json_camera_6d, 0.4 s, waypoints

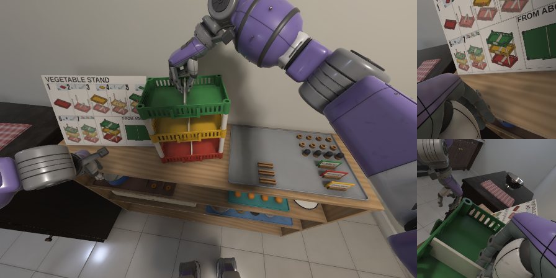R -76 -160 447, -7 67 74, -99 1 -11, 0, tips 15 39 124, 24 52 125, 7 53 125, -10 43 55. L -368 112 471, 0 64 77, 69 55 -46, 26, tips 15 -26 124, 23 -68 125, 6 -67 126, -10 -40 66. Base. Head -4 50. Camera 529, 0 -64 -76
{"right": {"position": [-0.076, -0.160, 0.447], "rotation": [0.077, 0.743, -0.664, -0.994, 0.007, -0.107], "gripper": 0.000, "thumb": [0.015, 0.039, 0.124], "index": [0.024, 0.052, 0.125], "middle": [0.007, 0.053, 0.125], "ring": [-0.010, 0.043, 0.055]}, "left": {"position": [-0.368, 0.112, 0.471], "rotation": [0.719, -0.530, 0.449, 0.695, 0.552, -0.461], "gripper": 0.026, "thumb": [0.015, -0.026, 0.124], "index": [0.023, -0.068, 0.125], "middle": [0.006, -0.067, 0.126], "ring": [-0.010, -0.040, 0.066]}, "base": [0.000, 0.000, 0.000], "head": [-0.072, 0.870]}

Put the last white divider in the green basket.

{"right": {"position": [-0.076, -0.158, 0.449], "rotation": [0.078, 0.744, -0.664, -0.994, 0.007, -0.108], "gripper": 0.000, "thumb": [0.018, 0.056, 0.117], "index": [0.021, 0.042, 0.121], "middle": [0.006, 0.045, 0.122], "ring": [-0.010, 0.042, 0.056]}, "left": {"position": [-0.368, 0.112, 0.471], "rotation": [0.719, -0.530, 0.449, 0.695, 0.552, -0.461], "gripper": 0.026, "thumb": [0.015, -0.026, 0.124], "index": [0.023, -0.068, 0.125], "middle": [0.006, -0.067, 0.126], "ring": [-0.009, -0.040, 0.066]}, "base": [0.000, 0.000, 0.000], "head": [-0.071, 0.870]}
